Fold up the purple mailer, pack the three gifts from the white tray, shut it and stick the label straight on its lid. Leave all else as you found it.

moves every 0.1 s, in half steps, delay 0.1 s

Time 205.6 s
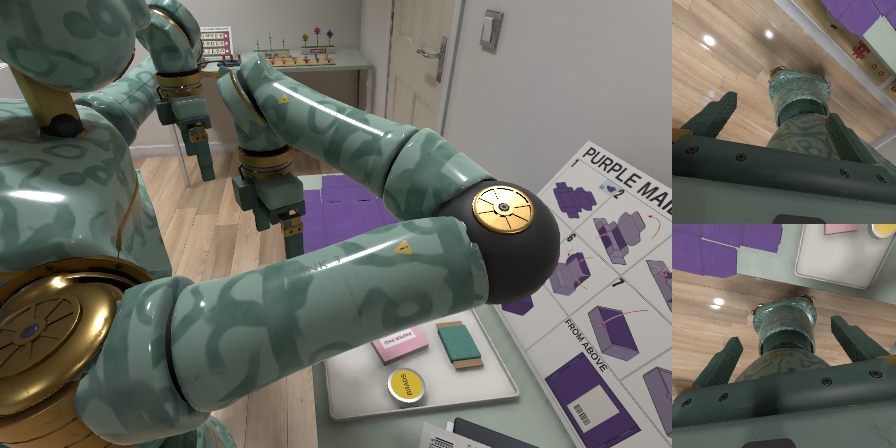C535 R478587355499600499550500413110e528544306 L438576403500600499550499414110e414542468

hold
R499494499e497490497 L499494499
R499484499e492466489 L499484499e489478497
R496470498501500499500e486446483 L496470498501500499500e480464494
R496456498e482438481 L494458497e480458491
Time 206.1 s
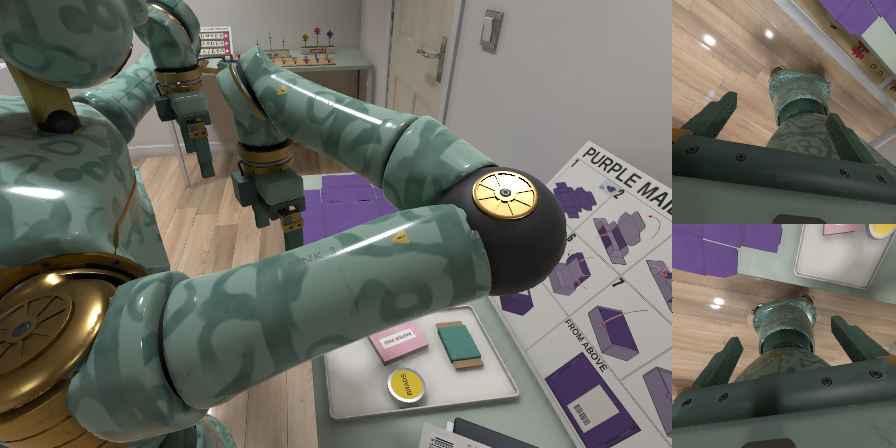C535 R478583355500600499550500413110e527537303 L437572403500600499550499414110e412538467

R499448499e479432478 L497448497e479450490
R500450497e479434478 L499450499e479450492
R500456500e482444484 L500458500e482454493
R500458500e483448486 L500458500e482456493
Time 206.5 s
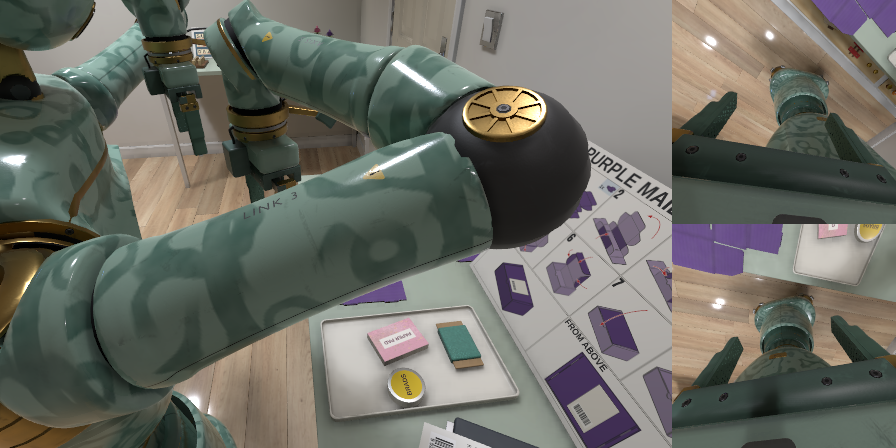C535 R477572355500600500550500413110e522523299 L437561403501600499550499414110e408527465

R500458500e483448486 L500458500e482456493
R499462499e485452490 L499462499e482458493
R499466499e486460491 L500466500e485462495
R500462500e486456491 L500462500e486460494
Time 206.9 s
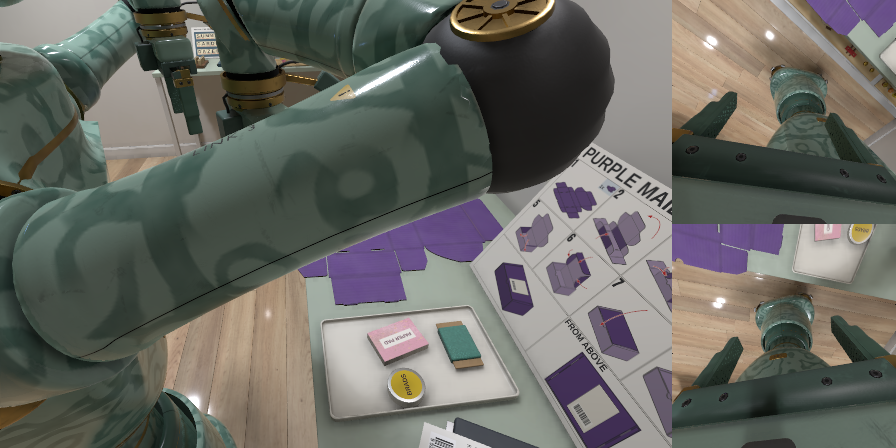C535 R477564355500600499550500413110e519512296 L437553403501600499550499414110e404518463

R500456500e483448488 L500458500e485454493
R499458499e485448490 L499458499e485454493
R501460499e485450490 L500458500e485456493
R503466500e486456491 L501466501e487460493
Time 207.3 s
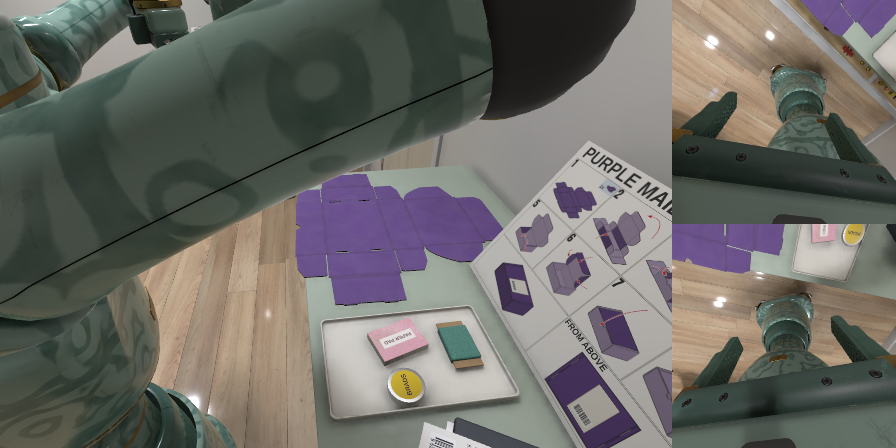C535 R477556355500600500550500413110e516504295 L437545403500600499550499414110e401510462

R501476501e490464496 L501476501500500500500e490468496
R501490501e494478497 L501490501e492484500
hold
hold
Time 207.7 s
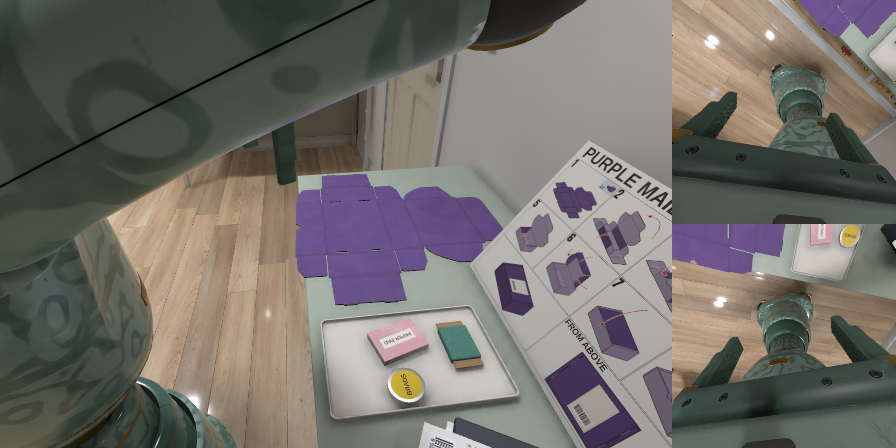C535 R478552355499600500550500413110e514496293 L437541403500600499550499414110e399503461

hold
hold
hold
B501505497
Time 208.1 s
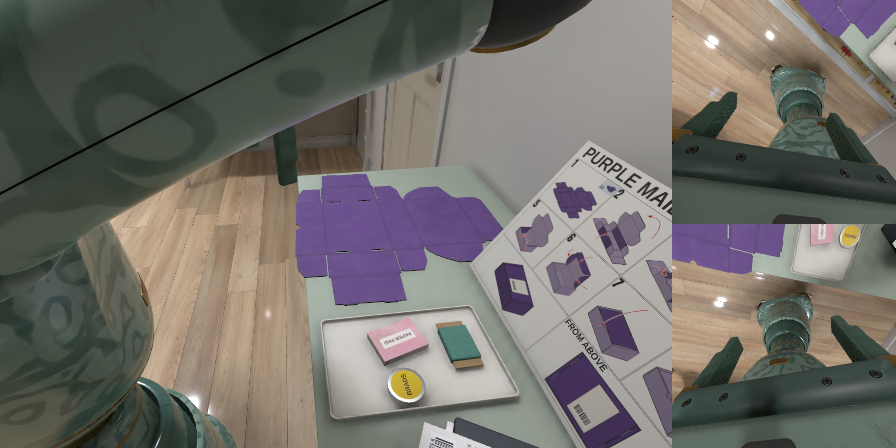C535 R478552355500600500550500413110e514496293 L437541404500600499550499414110e399503461

B504513490
B507523482
B509533475
B511541469
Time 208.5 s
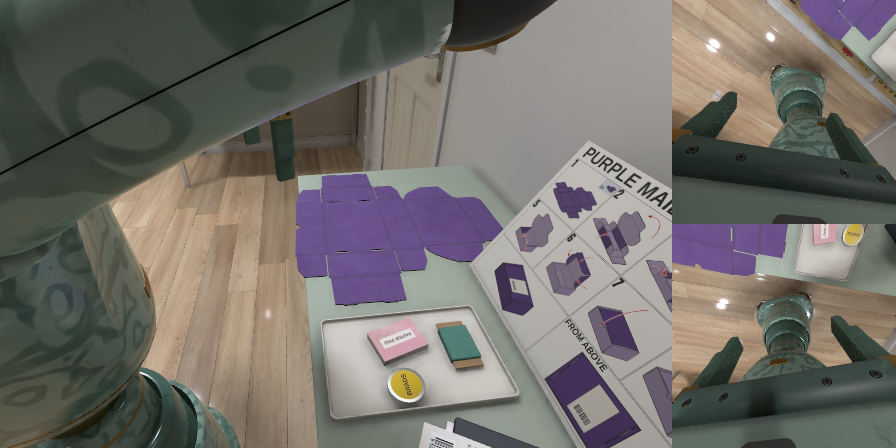C535 R477552360499600500546500411110e510496297 L439541411500600499546499411110e403503470

B514548464
B516554459
B518559455
B519561454
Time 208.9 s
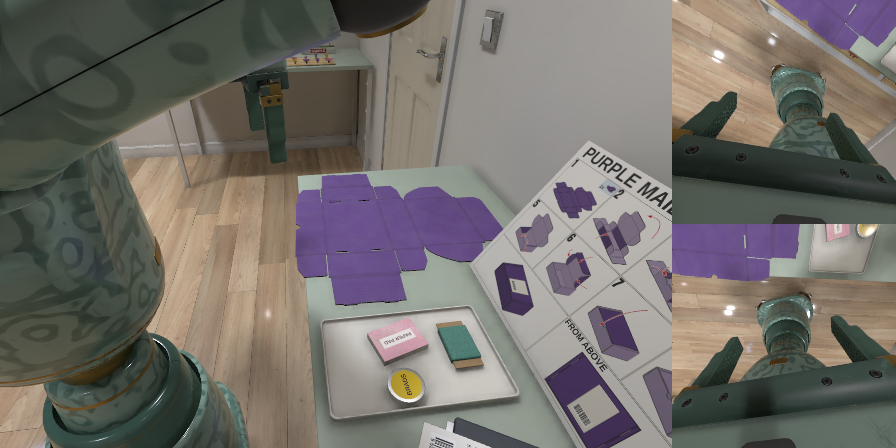C535 R475552374499600500534500406110e500496307 L444541429500600499535499406110e416503492

B519562453
B518561454
L500498497 B517559455
B516554459
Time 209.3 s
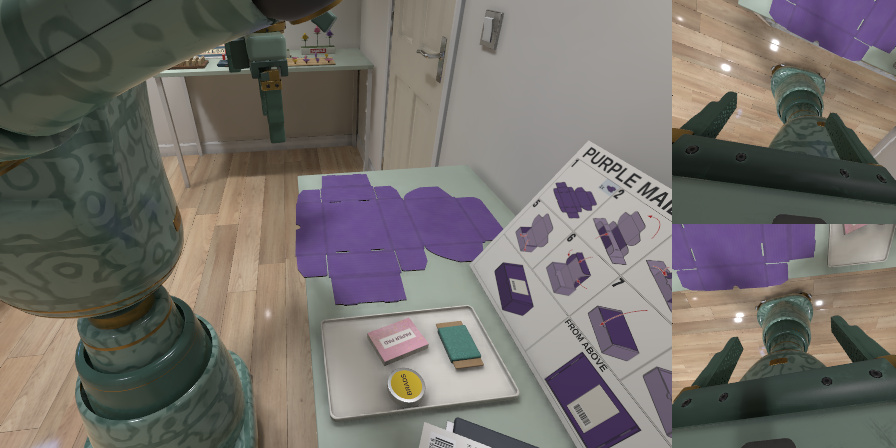C535 R475552390499600500521500402110e491496320 L452541449500600499521499402110e434503516

B515549463
B513542468
B510534474
B507525481
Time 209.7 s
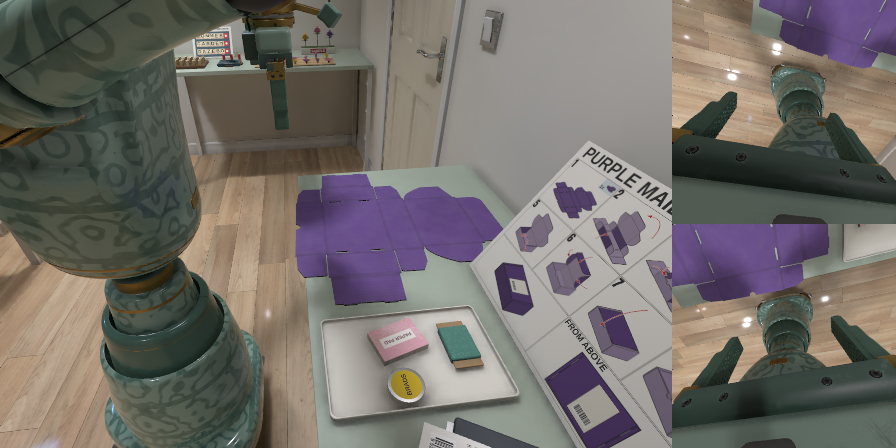C535 R477552402499600500511500401110e485496330 L460541462500600499511499401110e448503530

B504515488
B501506496
hold
hold
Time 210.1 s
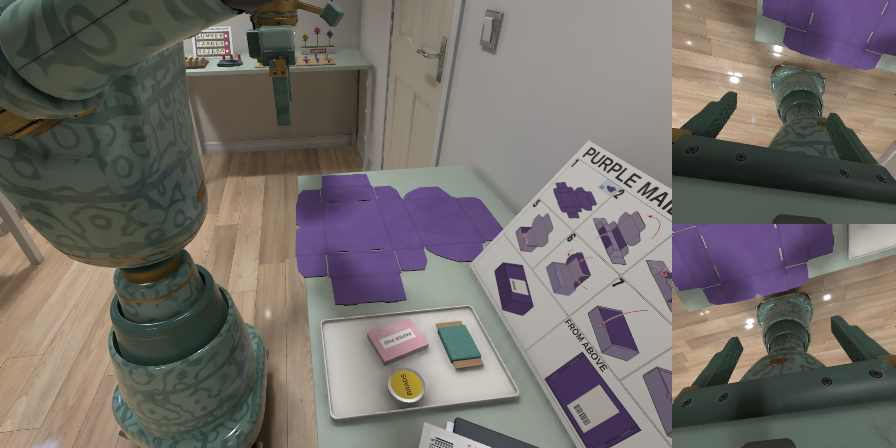C535 R478552404499600500509500400110e484496332 L462541464500600499509499400110e451503533

hold
hold
hold
R497500500501502501500
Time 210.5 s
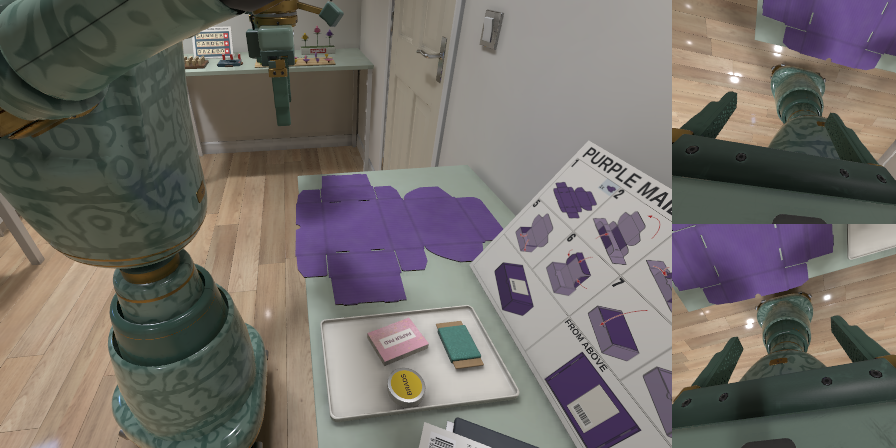C535 R478552404499600500509500400110e484496332 L462541464500600499509499400110e451503533

R491500503503504503500
R486502508505508509500e500502500
R480502514508512514500e497496497
R473502518511518517500e497498494
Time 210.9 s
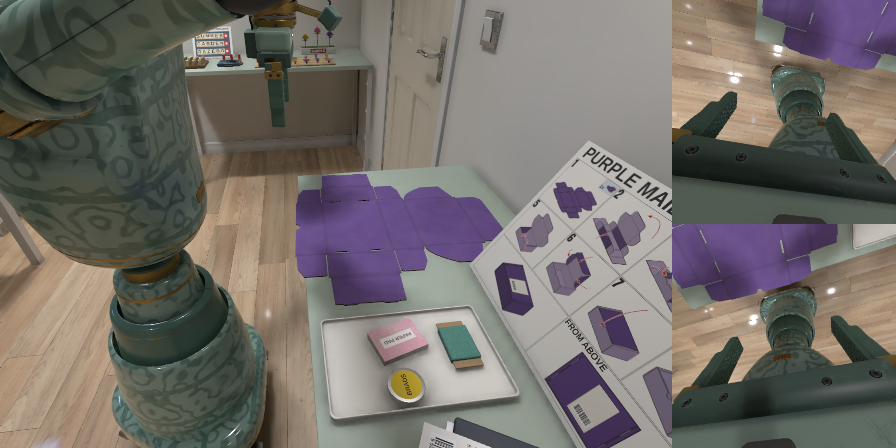C535 R475552405493600504502504400110e484496331 L462541464500600499509499400110e451503533

R466502522512524521500e500506489
R461498526515528527500e502512493
R455492532516534534500e500510489
R451486539518540541500e497504489
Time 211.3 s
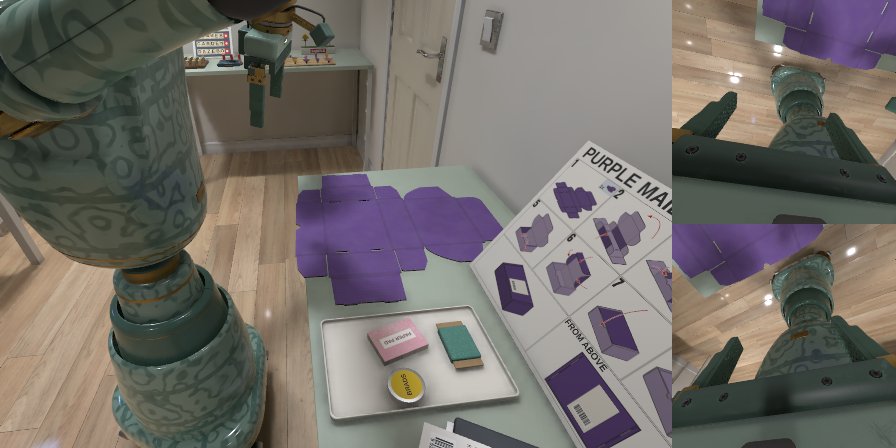C535 R466552411475595517479512403110e484498330 L462541464500600499509499400110e451503533

R451478544517546547500e499510487
R454468550516554554500e499512487
R459458553513560563500e499514484
R469446557511566570500e496510482
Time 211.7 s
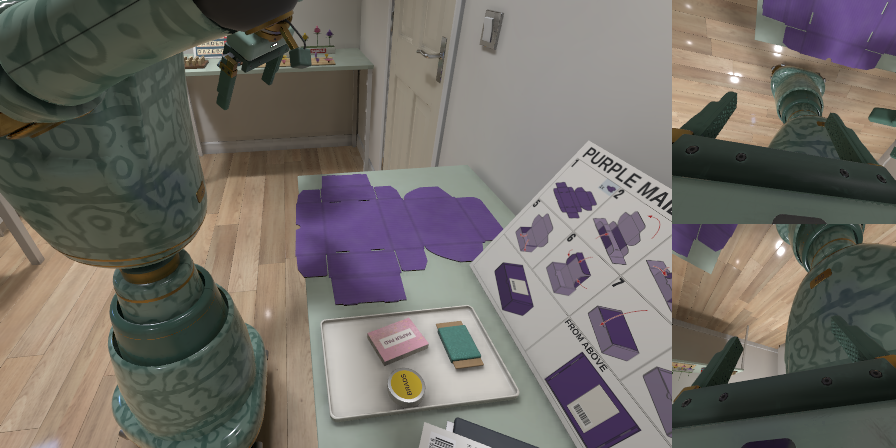C535 R457546421455581538444507418110e484499328 L462541464500600499509499400110e451503533

R482436562507572577500e498514480
R502430562505574584500e498516480
R526428561502578592500e496516482
R548430556499580600500e496516479 Le500500500
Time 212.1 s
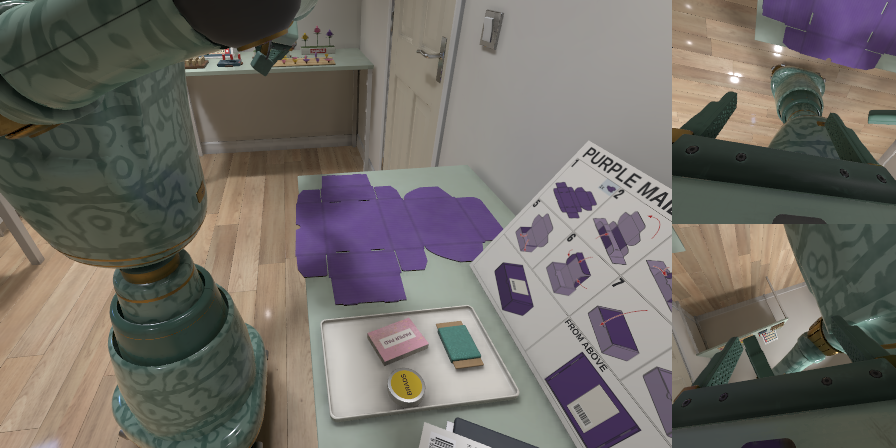C535 R457530436447543573417457465110e483502323 L462541464500600499509499400110e451503533

R574438548496582606500e496518479 Le501502499
R601454536495584610500e496518479
R617474521493584614500
R630496503495582616500
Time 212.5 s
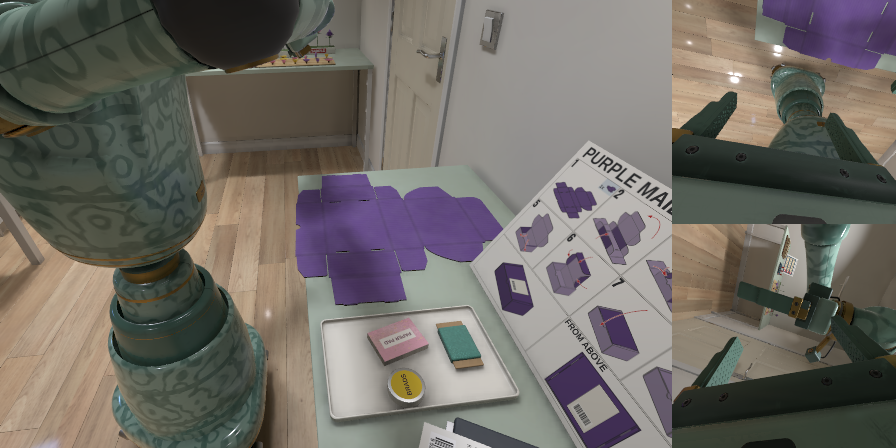C535 R474521444474517595461408505110e483504320 L462541464500600499509499400110e451503533

R635522484496584617500
R634550466496584617500
R621574447496584614500
R603592429496584609500
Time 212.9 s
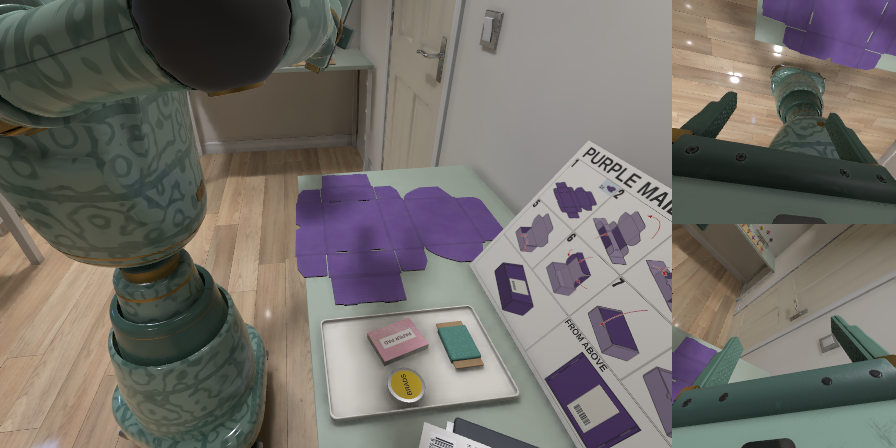C535 R506531438527523594562421502110e481508315 L462541464500600499509499400110e451503533

R582606415495584602500
R557614406492584596500
R532614400491582589500
R508610395488578580500e493506487
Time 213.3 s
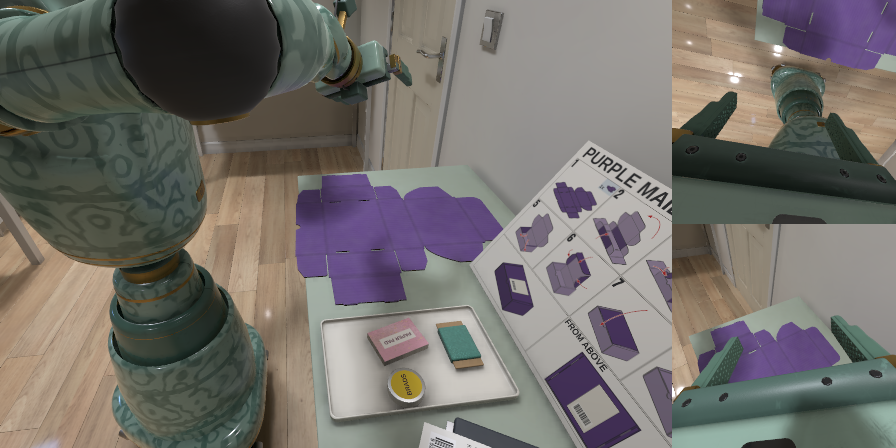C535 R519555418549557566586479454110e479510312 L462541464500600499509499400110e451503533

R489602397486574572500e495508489
R472590402483568566500e496510490
R461576407482562559500e496508493
R454564414482556551500e495506491
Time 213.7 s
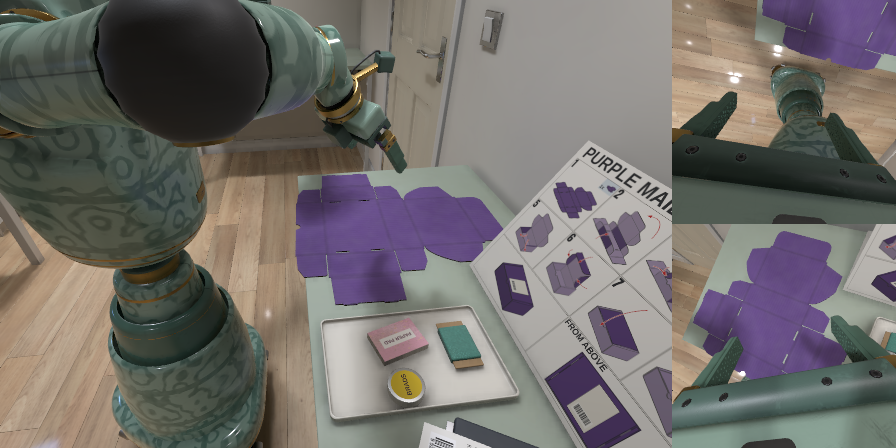C535 R514575396538586534554509416110e478513309 L462541464500600499509499400110e451503533

R451552423481550543500e495500491
R452540432479544536500e499500499
R455530444482536531500e497506494
R461522454485528525500e497508494
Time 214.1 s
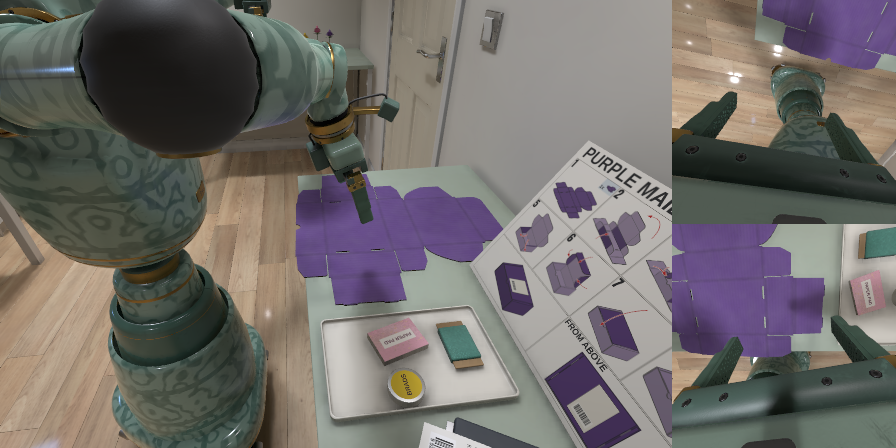C535 R505583383522597513524507403110e477513307 L462541464500600499509499400110e451503533

R468514464485522519500e500504497
R475508474488516514500
R483504483493510510500
R492500491
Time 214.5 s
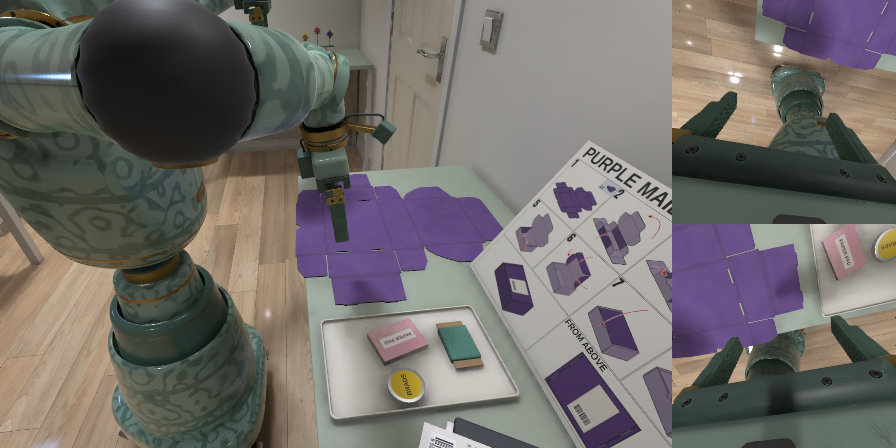C535 R498586375509600501507500400110e476514306 L462541464500600499509499400110e451503533

R497500497499502501500
hold
hold
hold
L499500499
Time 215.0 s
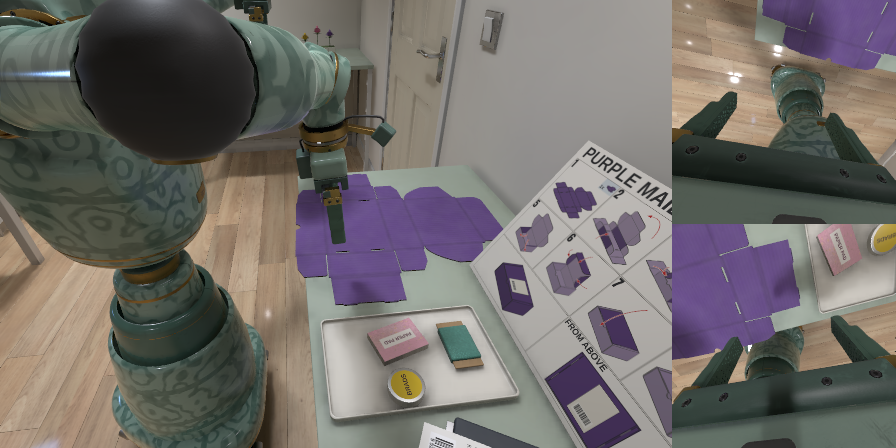C535 R498586375508600500506500400110e476514306 L462541464500600499509499400110e451503533

L497502494499500501500
L495504491494500503500e499500499
L492504486491498505500e494498506
L489506480489498508500e499502501
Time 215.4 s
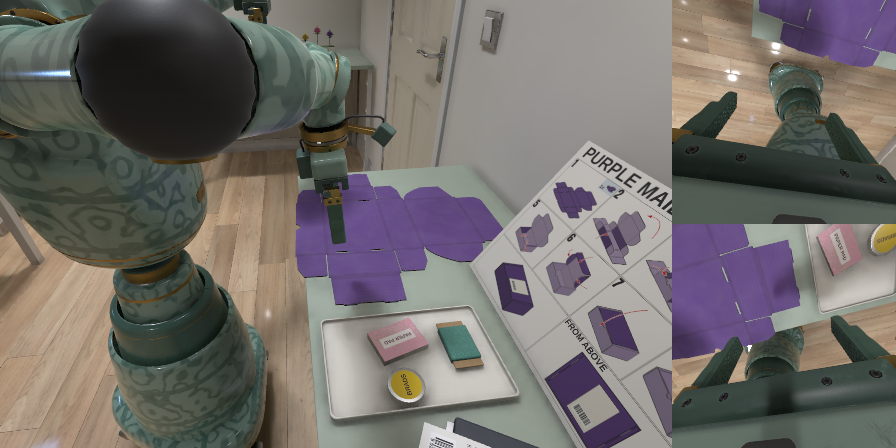C535 R498586375509600500506500400110e476514306 L461541462498600495510496401110e451503533

L486506471484498510500e501508501
L484506466480496514500e500510503
L478506460477492516500e498512507
L476504454474490519500e498514507
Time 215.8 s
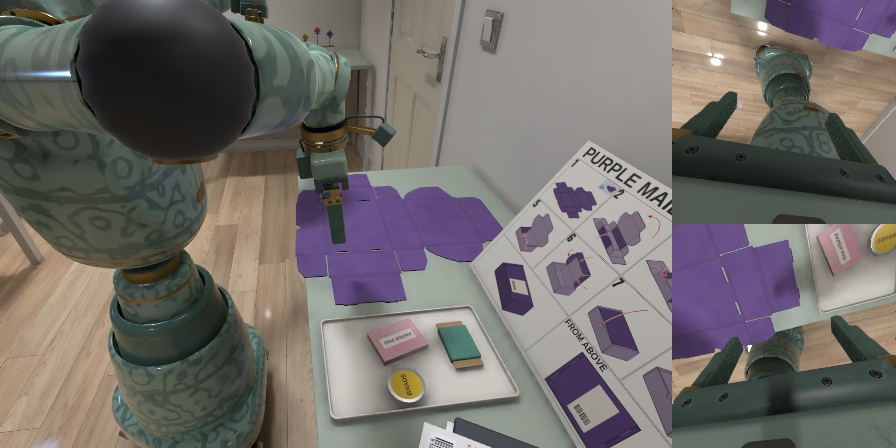C535 R498586375509600500507500400110e476514306 L457543455488597481514483403110e451505533

L471498447470488523500e497514508
L470490440465484528500e496514504
L469482436463478533500e497514506
L469474433462474539500e497518508
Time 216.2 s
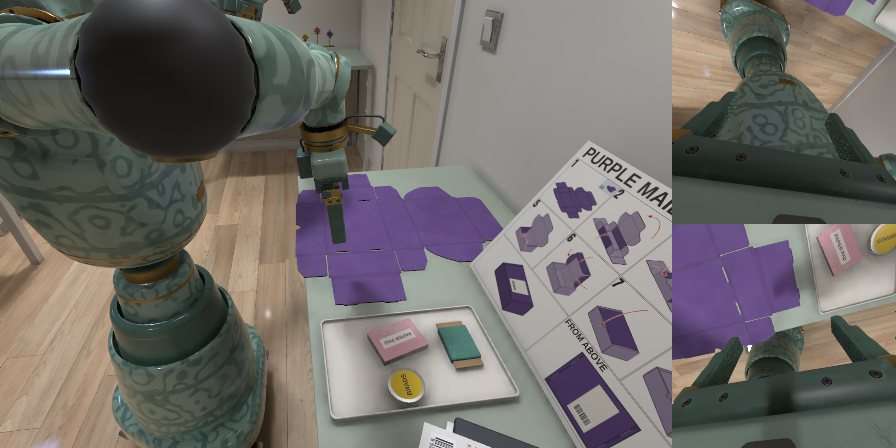C535 R498586375509600500506500400110e476514306 L452542444475588459528467410110e451507534

L475462430461470546500e498520507
L483450428461464552500e497516508
L496440429461458557500e497520508
L510432435460454563500e496526510
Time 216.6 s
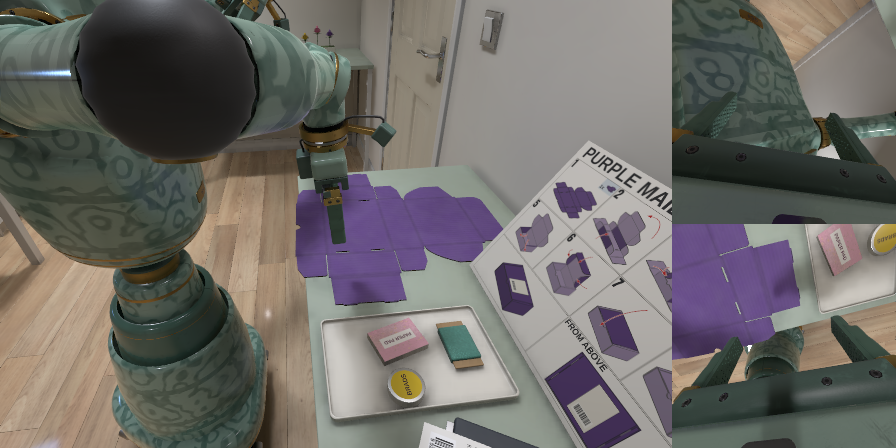C535 R498586375509600500507500400110e476514306 L447531426462555426567462437110e451511535

L531428443460450568500e494524508
L552428453463444574500e491520508
L574436465466442580500e493522507
L595450478468440586500e493524510
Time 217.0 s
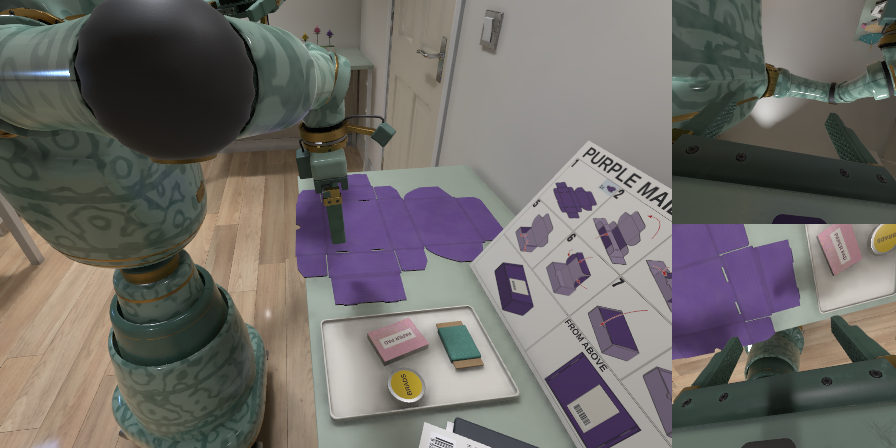C535 R498586375509600500507500400110e476514307 L458516416478514403597498478110e450516537

L612468492473438587500e494520506
L624492508474436589500
L631518527477434589500
L631546544481432590500
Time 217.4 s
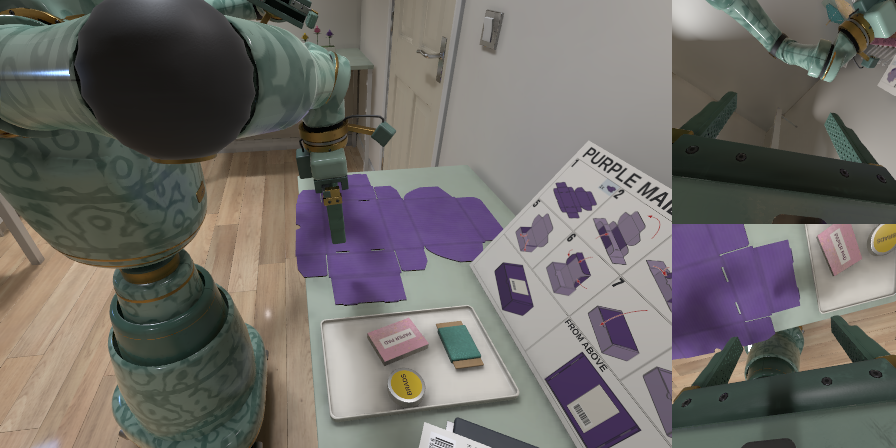C535 R498586375509600500507500400110e476514306 L481513416517495402584553512110e449519538

L625572558484432590500e493516507
L610594572488432589500e494518503
L592612581492432588500e494514506
L569622589497432583500e497508503
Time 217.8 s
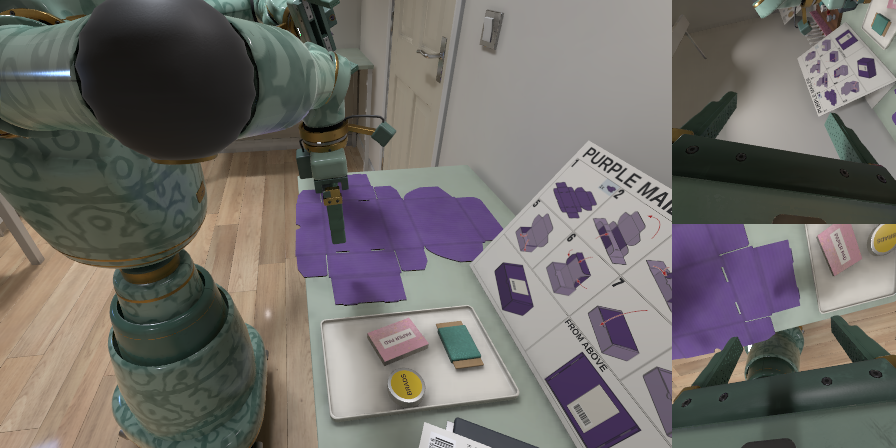C535 R498586375509600500506500400110e476514306 L509534433565518426509594532110e447523539

L545624593503436578500e499506501
L519620592506442572500e497504503
L498612588507446568500e499502501
L481600582510452562500e501500499
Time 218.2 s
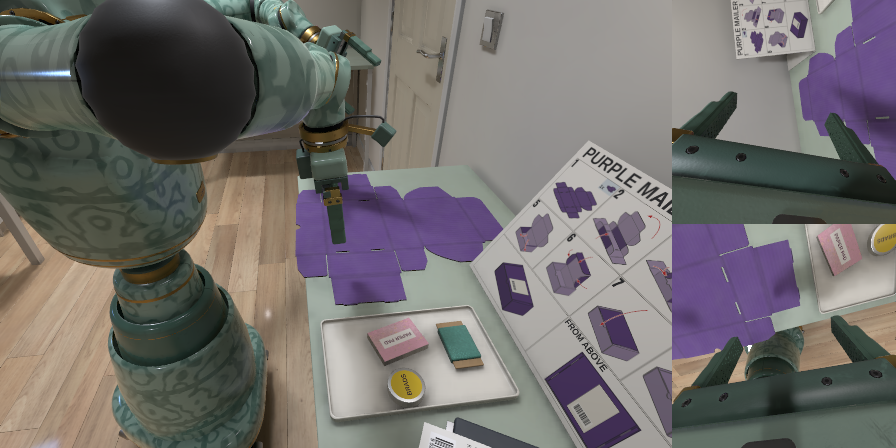C535 R498587375508600500507500400110e476514306 L514557450571554455452584525110e447525540

L469588574513458557500e503498497
L460576568513462551500e501500499
L453562561512466547500e500500500
L451552553513472543500e503500497
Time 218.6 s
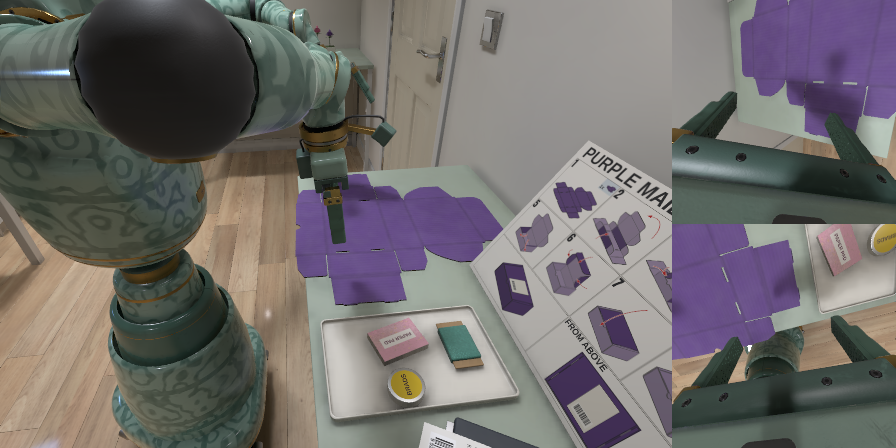C535 R498587375508600500507500400110e476514306 L505577467549585482414551508110e446525540

L452540546513476537500e503500497
L454530539512480533500e503500497
L460524533511484529500e504500496
L467518526509488524500e503500500
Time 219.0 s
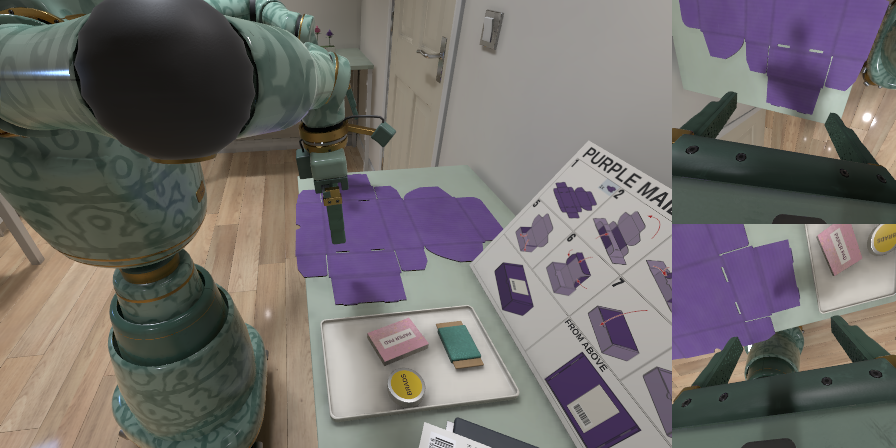C535 R498587375508600500507500400110e476514307 L496584476528596496404528498110e446525540

L474512519507490519500
L480506514505494511500
L489502508504496507500
L493502504
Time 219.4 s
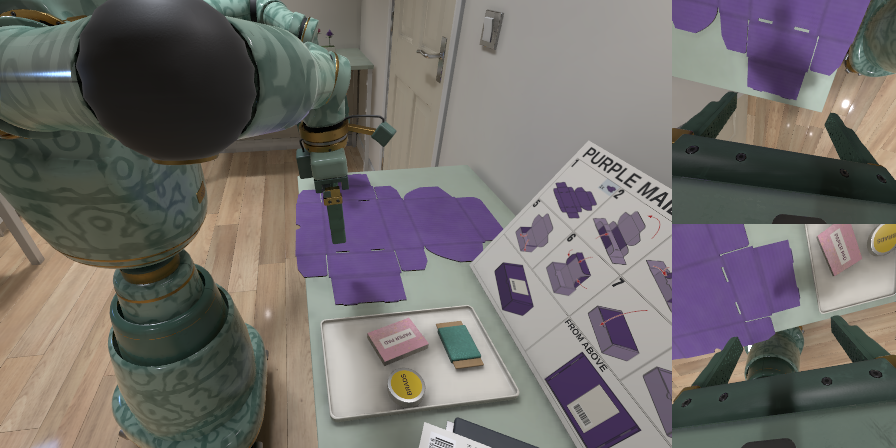C535 R498586375509600500507500400110e476514306 L491586479518598501402518494110e446525540

hold
hold
R504502502500500500460 L504502499500500500460
R531516506501500499460 L533516499500500500460
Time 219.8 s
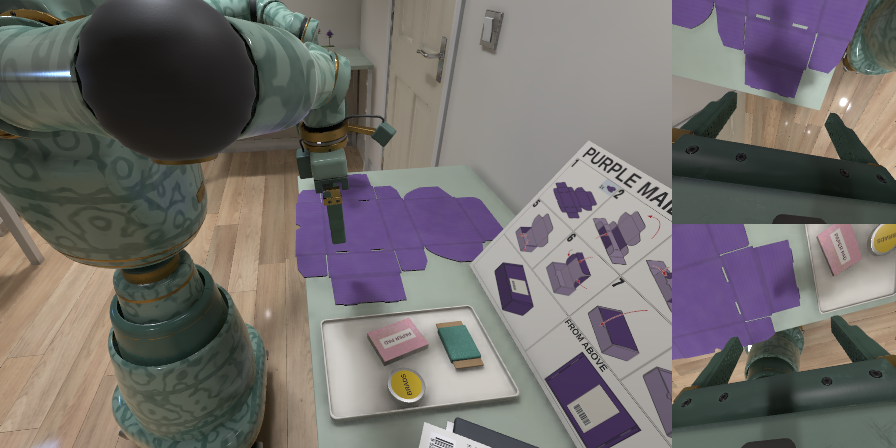C535 R498587375509600500506500400105e476514307 L491587479517598501402517493092e446525540

R561532514501500499460 L562532501499500501460
R576538516500500500460 L576536502497500500460
R576538516500498500460 L578536503499500499460
R573536513501498499465 L576534504500500497470
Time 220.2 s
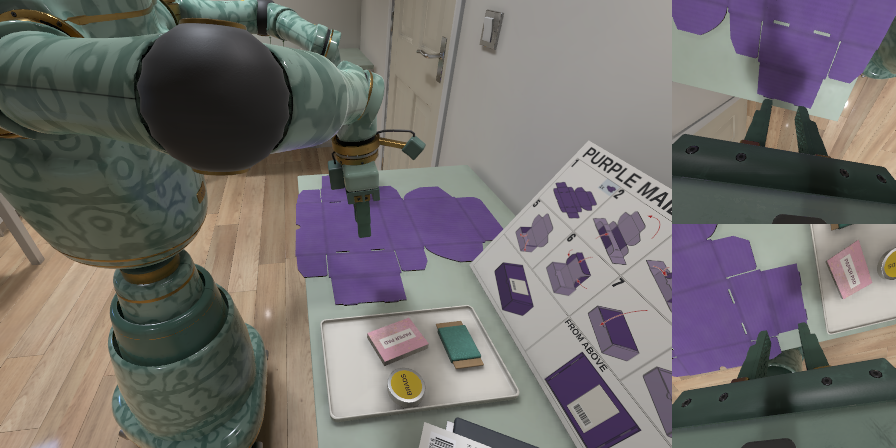C535 R512594378508600501507500400026e480518311 L504594480516599500402516493016e452528536

R573538513 L575536503
R571546510 L571546504
R563554508 L564554506
R549550505 L549550505501500499500
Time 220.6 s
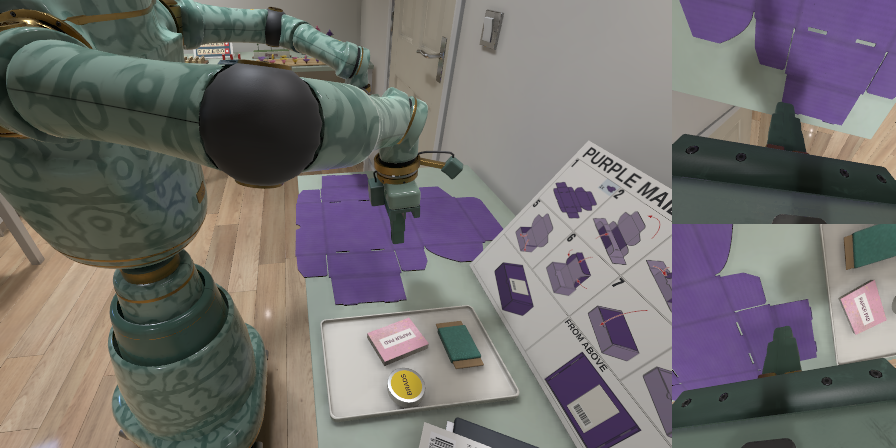C535 R529605380508600501507501400000e486528322 L522605481516599500402516493000e461536527

R534538504499500499500 L535538505
R518520502 L518520502
R506506500
L500498500
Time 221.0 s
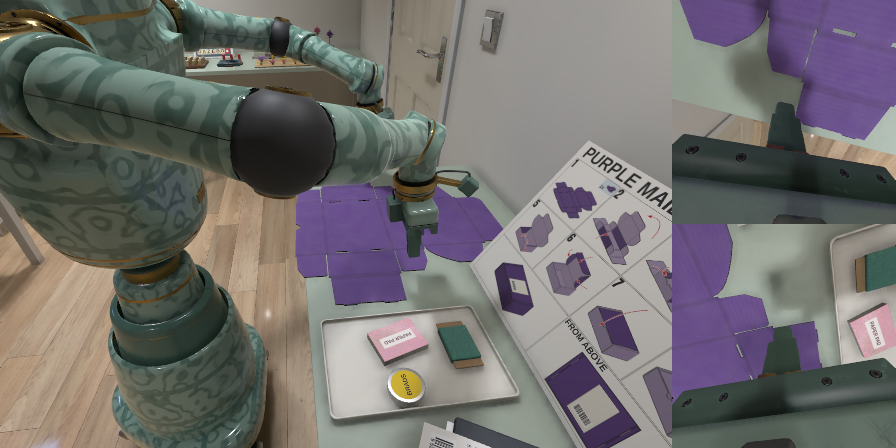C535 R534611381508600500507500400000e488532326 L527611482516599501402516493000e463539524

hold
hold
hold
R501530507 L500528506
R503562514 L500560511
